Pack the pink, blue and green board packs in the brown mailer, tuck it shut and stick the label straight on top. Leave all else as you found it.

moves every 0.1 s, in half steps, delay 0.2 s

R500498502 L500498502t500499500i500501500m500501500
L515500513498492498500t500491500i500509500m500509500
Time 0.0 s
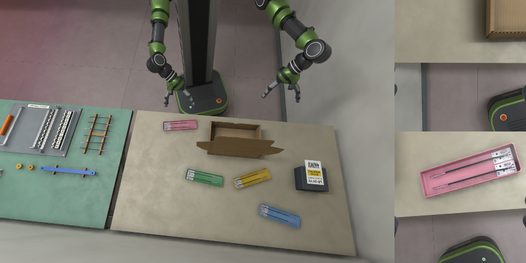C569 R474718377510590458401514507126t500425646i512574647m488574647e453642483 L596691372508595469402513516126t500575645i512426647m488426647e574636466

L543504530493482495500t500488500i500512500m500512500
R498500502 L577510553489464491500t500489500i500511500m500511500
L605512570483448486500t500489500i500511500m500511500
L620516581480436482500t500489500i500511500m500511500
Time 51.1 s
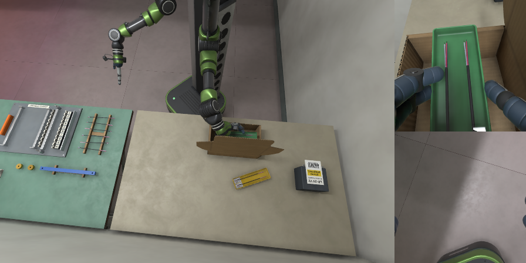C569 R364754449466590473463514592126t500425646i512574647m488574647e451677513 L552723332579561495482515403045t500533645i512475645m488465647e510677438

L500550502
L500538502
L500526502
L500516500
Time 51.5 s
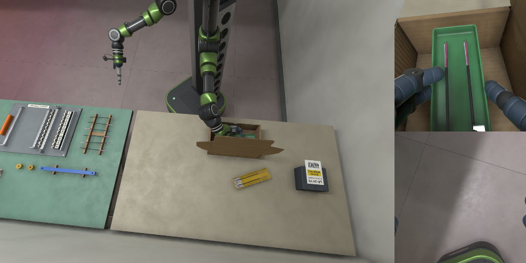C569 R364754449466590473463514592126t500425646i512574647m488574647e451677513 L552731332579561495482515403045t500533646i512475645m488465647e510678437

hold
hold
hold
hold
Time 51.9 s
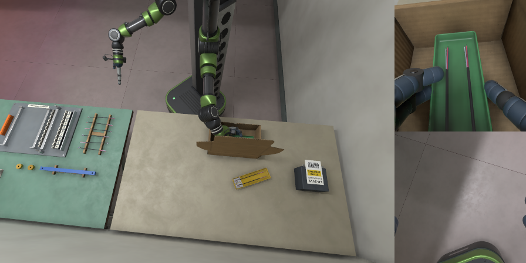C569 R364754449466590473463514592126t500425646i512574647m488574647e451677513 L552735332579561495482515403045t500533646i512475645m488465647e510678436

R525486492499492512500 Lt500496499m500506499
R549470483497482526500 L502498502t500501500m500501500
R576454477496472545500 Lt500502500i500498500m500498500
R588442477493464557500 L502496502t500503500i500497500m500497500
R595436483492460563500 L502484502t500503500i500495500m500496500
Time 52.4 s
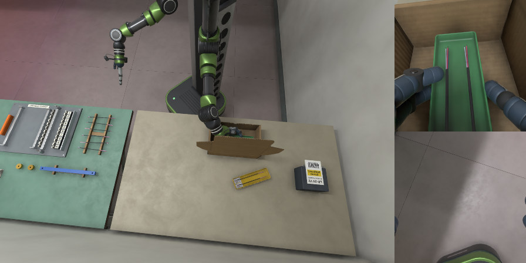C569 R368751447460587470457511590126t500425646i512574647m488574647e457676518 L552735332579561495482515403047t500534646i512475645m488464647e510678436

R592432491492460563500 L500466502t500507500i500488501m500493500
R580436496493464555500 L500434502t500510500i500484501m500490500
R566446498494472543500 L500404502498498498500t500509500i500486501m500494500
R542464498497482526500 L503384508493490493500i500491500
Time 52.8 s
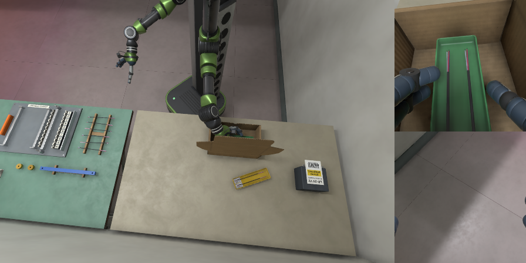C569 R383741444441568456437495578126t500425646i512574647m488574647e469670532 L552732332579562495482515403059t500539646i512467646m488459647e510678437

R522482500497492514500 L510386517489476485500
L526422536482462476500
L541464546477454470500
L548502542477458470500
